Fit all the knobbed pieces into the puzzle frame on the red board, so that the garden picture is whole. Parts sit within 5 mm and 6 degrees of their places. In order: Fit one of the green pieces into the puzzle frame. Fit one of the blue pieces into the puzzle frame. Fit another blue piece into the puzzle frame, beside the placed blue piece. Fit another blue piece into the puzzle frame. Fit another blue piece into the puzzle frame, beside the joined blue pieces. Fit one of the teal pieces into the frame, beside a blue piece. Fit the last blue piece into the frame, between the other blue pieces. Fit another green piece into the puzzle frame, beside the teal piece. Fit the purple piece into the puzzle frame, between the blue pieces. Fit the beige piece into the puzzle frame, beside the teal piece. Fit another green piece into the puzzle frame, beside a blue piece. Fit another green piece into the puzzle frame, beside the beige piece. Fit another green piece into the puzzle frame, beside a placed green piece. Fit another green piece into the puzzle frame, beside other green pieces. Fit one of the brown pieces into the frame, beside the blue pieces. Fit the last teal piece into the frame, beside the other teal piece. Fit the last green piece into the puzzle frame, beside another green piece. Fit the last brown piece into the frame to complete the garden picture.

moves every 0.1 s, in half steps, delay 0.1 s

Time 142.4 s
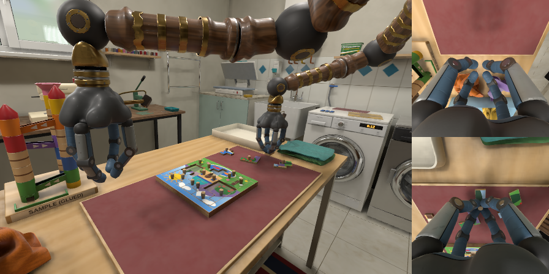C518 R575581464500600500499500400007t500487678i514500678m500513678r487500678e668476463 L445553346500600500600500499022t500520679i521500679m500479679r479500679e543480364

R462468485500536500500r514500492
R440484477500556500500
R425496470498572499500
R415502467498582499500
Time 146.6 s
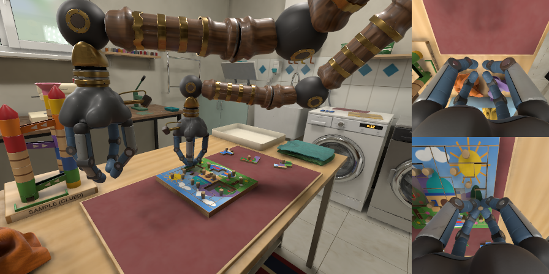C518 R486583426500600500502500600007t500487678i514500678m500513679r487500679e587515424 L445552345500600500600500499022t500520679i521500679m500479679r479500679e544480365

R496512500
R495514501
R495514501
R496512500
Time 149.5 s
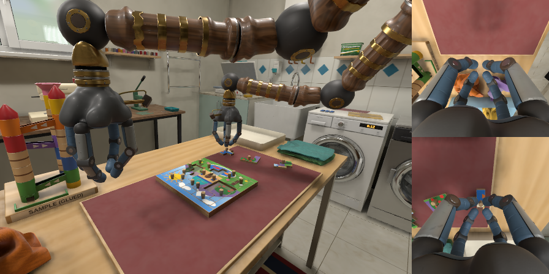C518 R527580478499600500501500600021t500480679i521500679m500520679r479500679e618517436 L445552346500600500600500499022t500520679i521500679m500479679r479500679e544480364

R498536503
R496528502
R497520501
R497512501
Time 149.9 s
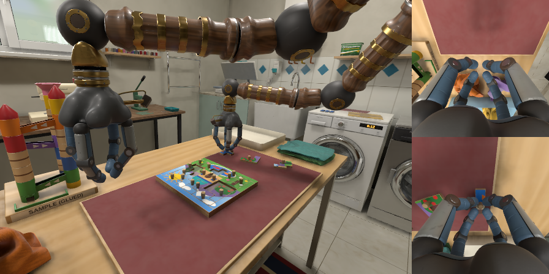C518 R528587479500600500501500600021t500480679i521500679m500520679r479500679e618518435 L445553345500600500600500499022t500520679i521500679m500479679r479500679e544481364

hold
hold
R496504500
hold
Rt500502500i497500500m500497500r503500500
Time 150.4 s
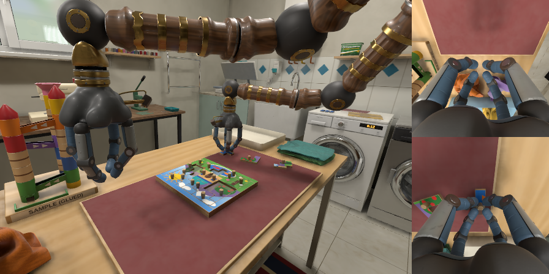C518 R528587479500600501501499600021t500480679i521500679m500520679r479500679e618518435 L445552346500600500600500499022t500520679i521500679m500479679r479500679e544481364

R497506501t500505500i495500500m500495500r505500500
Rm500494500r505500500
R497506501t500505500i495500500m500494500r506500500
Rt500505500i495500500m500494500r506500500
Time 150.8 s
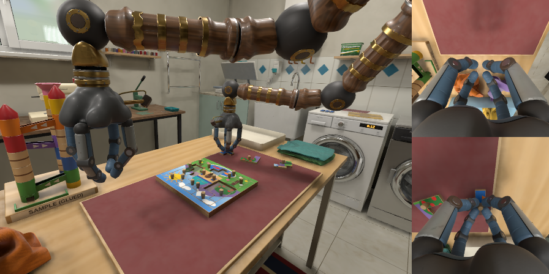C518 R528587479500600501501499600012t500484679i516500679m500516679r484500679e618518435 L445552345500600500600500499022t500520679i521500679m500479679r479500679e544481364

Rt500501500i495500500m500498499r506500499
R497504501t500502498i497500498m500495497r504500497
R496502502t500506496i491500494m500489494r510500494
R496496502t500510494i486500491m500484491r515500491
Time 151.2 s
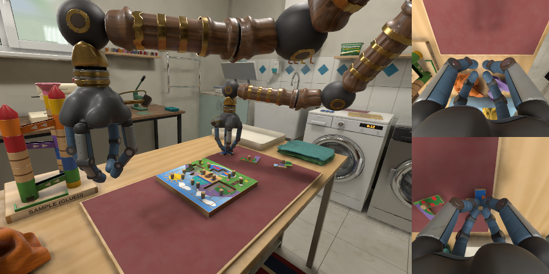C518 R528587479500600501501499600010t500485679i515500680m500514680r486500680e618518435 L445552345500600500600500499022t500520679i521500679m500479679r479500679e544481364

R497480501t500510495i485501491m500484491r516500491
R497464498
R496456495500494500500t500510495
R494456490498484499500e523496509
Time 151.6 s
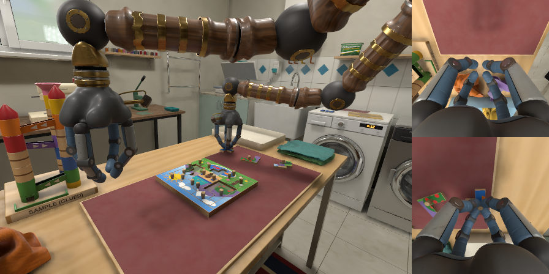C518 R528582479500600501501499600007t500486678i514500679m500513679r487500679e619518435 L445553346500600500600500499022t500520679i521500679m500479679r479500679e544481364

R491470476499464497500i486500492
R487486462499444497500
R485496450498428499500
R484500444498420499500e529498505
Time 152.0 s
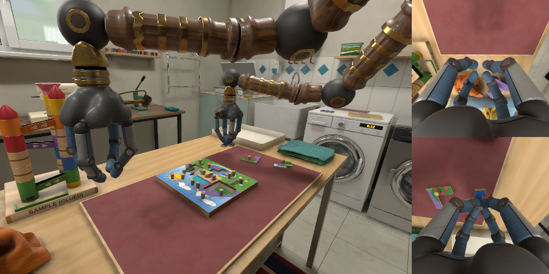C518 R527575473500600501475499597007t500486679i514500679m500513679r487500679e620516438 L445553346500600500600500499022t500520679i521500679m500479679r479500679e544480364

R483504442500416500500e528494512
R481504441498414499500e525492512
R481504441498414499500e521490515
R483504442498414499500e519486518
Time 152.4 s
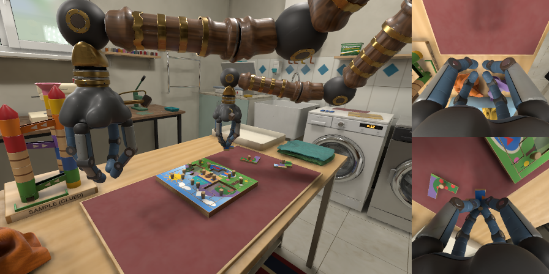C518 R524574460500600501422499562007t500486679i514500679m500513679r487500679e622513441 L445553345500600500600500499022t500520679i521500679m500479679r479500679e544480364

R484504440498414499500e516484521
R484502440498414499500e512480523
R483502442498414499500e508476526
R483504442498414499500e504474525
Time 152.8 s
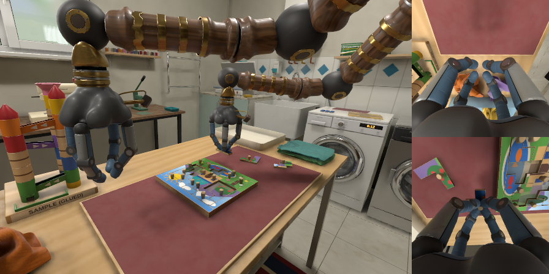C518 R521574447500600501400500500007t500486679i514500679m500513679r487500679e621509446 L445553345500600500600500499022t500520679i521500679m500479679r479500679e544481364

R484504440498414499500e499474525
R483502442498416499500e494470527
R481502441498416499500e489468526
R483504442498414499500e486468524
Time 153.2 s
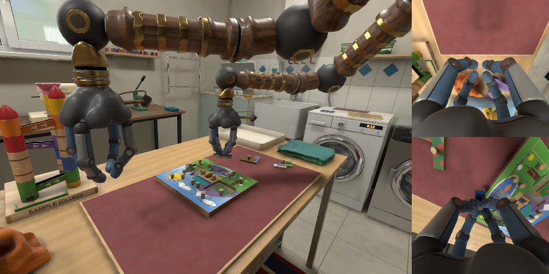C518 R518575434500600501421501438007t500486679i514500679m500513679r487500679e617502452 L445553345500600500600500499022t500520679i521500679m500479679r479500679e544481364

R483504442500416500500e483468522
R483504446500422500500e481468521
R487510455498436499500
R491518467498452499500
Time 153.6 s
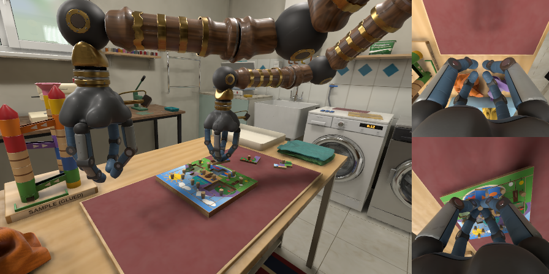C518 R514575420500600501480501402007t500486679i514500679m500513679r487500679e607494456 L445553345500600500600500499022t500520679i521500679m500479679r479500679e544481365

R492524482498472499500
R495526493
R496526500499498502500
R496522500
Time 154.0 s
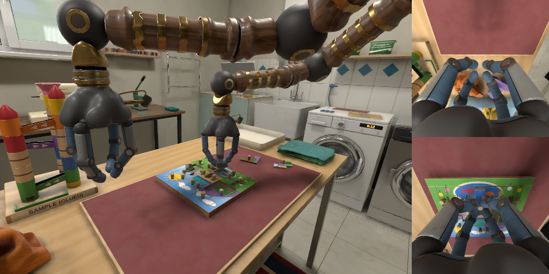C518 R514579416501600501497501400007t500486679i514500679m500513679r487500679e605494456 L445552345500600500600500499022t500520679i521500679m500479679r479500679e544481365

R497516501
R497510501
hold
hold
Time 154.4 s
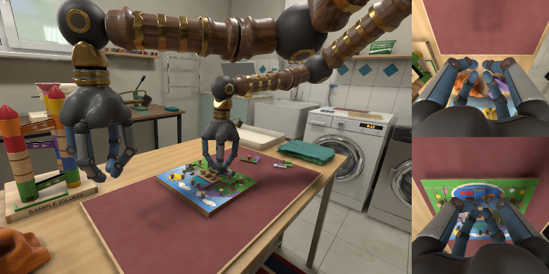C518 R513582416500600500498500400007t500486679i514500679m500513679r487500679e606495455 L445552345500600500600500499022t500520679i521500679m500479679r479500679e544481365

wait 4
R497504501
R497506501
R497510501
R496512500
R496512500
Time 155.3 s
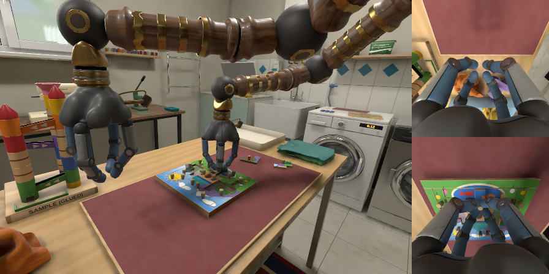C518 R514583416500600500498500400007t500486679i514500679m500513679r487500679e606495455 L445552345500600500600500499022t500520679i521500679m500479679r479500679e544481365

R496514500
R497514501
hold
hold
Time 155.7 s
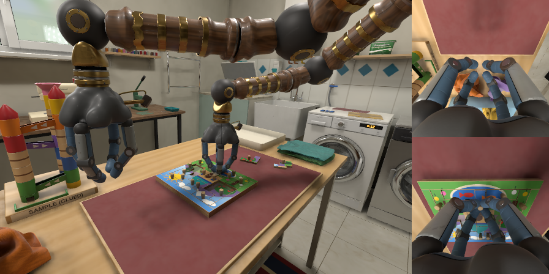C518 R513585417500600500498500400007t500486679i514500679m500513679r487500679e606496454 L445553345500600500600500499022t500520679i521500679m500479679r479500679e544481365

Rt500508495i489500493m499488493r512500493
Rt500503499i496500498m500495498r505500498
Rt500499500i501500500m500501500r499500500
Rt500499500i501500500m500501500r499500500
Rt500498500i502500500m500502500r498500500
R496502500t500498499m500502499r498500499
R496496500t500495499i505500499m500506499r494500499
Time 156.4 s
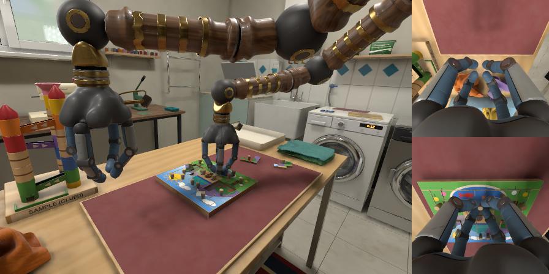C518 R513585417500600500498500400012t500484679i516500679m500515680r485500680e606496454 L445553345500600500600500499022t500520679i521500679m500479679r479500679e544481365

R497488501t500496500i504500500
R499480502501502498500
R503474506501506498500
R517476519500520500500
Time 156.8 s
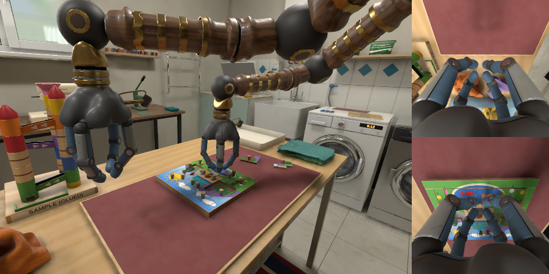C518 R514581417500600501497501400021t500480679i520500679m500521679r479500679e606495455 L445553345500600500600500499022t500520679i521500679m500479679r479500679e544481365

R534484538500536500500
R554494559500556500500
R569500572498570499500e613520501
R577502579498578499500e621522491
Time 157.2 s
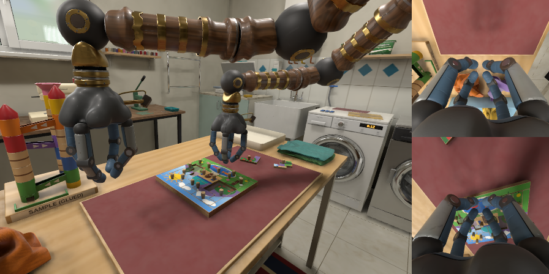C518 R526577429499600500457500410022t500480679i520500679m500521679r479500679e623498456 L445552346500600500600500499022t500520679i521500679m500479679r479500679e544481365

R579504583501580498500e619524481
R577504579501578498500
R571506576501574498500
R556514563501562498500
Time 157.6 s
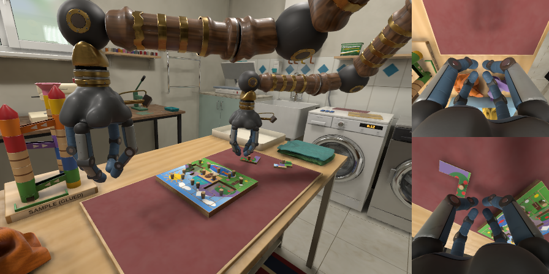C518 R542577445499600500417500445022t500480679i520500679m500521679r479500679e640502453 L445552345500600500600500499022t500520679i521500679m500479679r479500679e544480364

R542522547501546498500
R522530526501524498500
R507536511501510498500
R499534502
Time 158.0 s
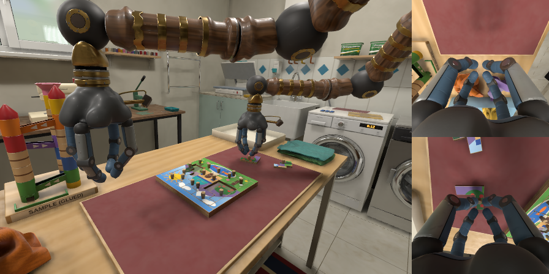C518 R550582454500600500404500471022t500480679i520500679m500521679r479500679e650507447 L445552345500600500600500499022t500520679i521500679m500479679r479500679e543480364

R496528500
R497520501
R497510501
hold
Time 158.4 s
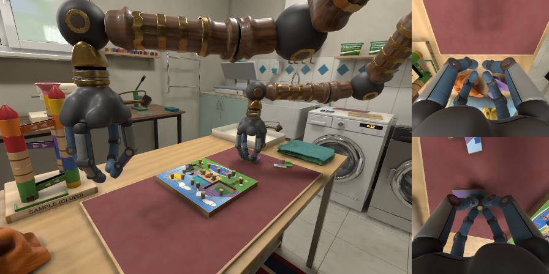C518 R551587454500600500404500472022t500480679i520500679m500521679r479500679e650508445 L445553345500600500600500499022t500520679i521500679m500479679r479500679e543480364

R497504501
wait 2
R496504502t500503500i497500500m500498500r502500500
Rt500505500i495500500m500495500r505500500
R496504502t500505500
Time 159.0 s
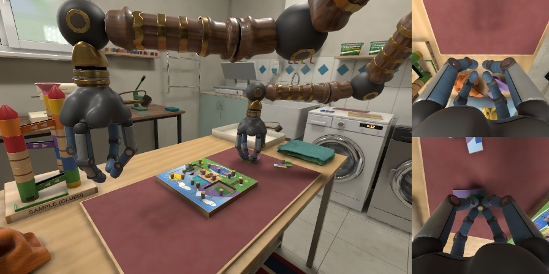C518 R551587454500600500404500472018t500482679i518500679m500520679r480500679e650508445 L445553345500600500600500499022t500520679i521500679m500479679r479500679e543480364

Rt500505500i495500500m500495500r505500500
Rt500505500i495500500m500495500r505500500
R497502501t500505500i494500500m500495500r505500500
R497500501t500501499i498500499m500498499r502500499
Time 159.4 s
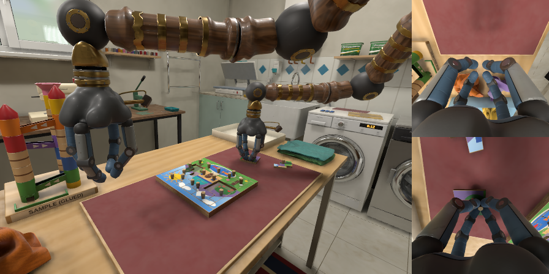C518 R550587454500600500404500472010t500486680i514500680m500516680r485500680e650508445 L445552345500600500600500499022t500520679i521500679m500479679r479500679e543480364

R497494501t500505496i492500495m500492495r507500495
R497480501t500509494i487500491m500487492r512500492
R496464500500498500500t500511494i484500490m500484491r515500491
R493456496500492500500m500485491
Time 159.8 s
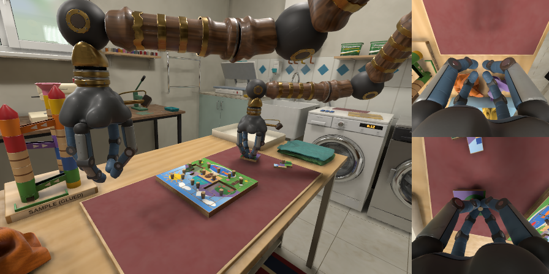C518 R551584454500600501404500472008t500487679i513500679m500514679r486500678e650508446 L445553346500600500600500499022t500520679i521500679m500479679r479500679e543480364

R491456488500484500500
R482470471498464499500
R473484459499444497500
R467496446501428498500
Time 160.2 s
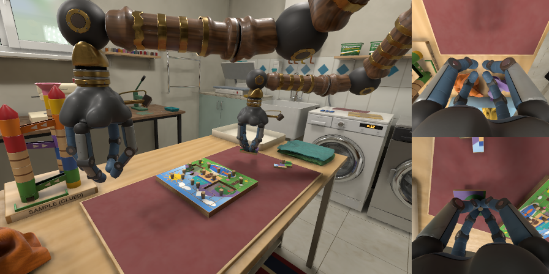C518 R547575448500600500415500447007t500487679i513500679m500514679r486500678e647502452 L445552345500600500600500499022t500520679i521500679m500479679r479500679e543480364

R463500440500418500500
R464502435498414499500
R463502437498414499500
R461504436498414499500
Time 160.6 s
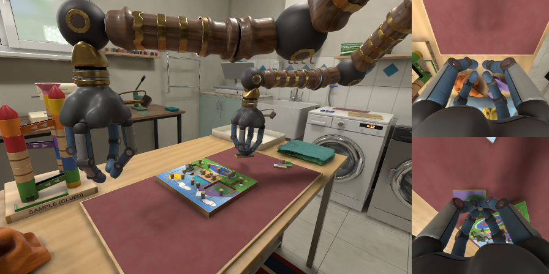C518 R541574436500600501457501410007t500487679i513500679m500514679r486500678e640496458 L445553345500600500600500499022t500520679i521500679m500479679r479500679e543480364

R461504436500412500500
R461502436499412502500
R464502435498414499500
R464502435498414499500
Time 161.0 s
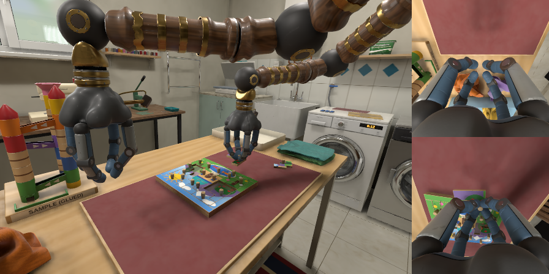C518 R533574422500600501523501403007t500487679i513500679m500514679r486500678e625488463 L445553345500600500600500499022t500520679i521500679m500479679r479500679e544480364

R461504436498414499500
R461502436498414499500
R463502437499412502500
R464504438499414502500
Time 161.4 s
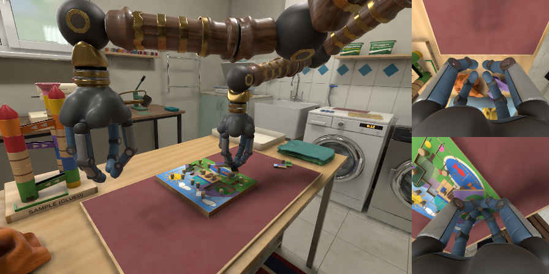C518 R525574407501600501579500439007t500487679i513500679m500514679r486500678e606480465 L445553345500600500600500499022t500520679i521500679m500479679r479500679e544480364

R465506441498420499500
R471510451498436499500
R476516465500452500500
R486522480499472502500
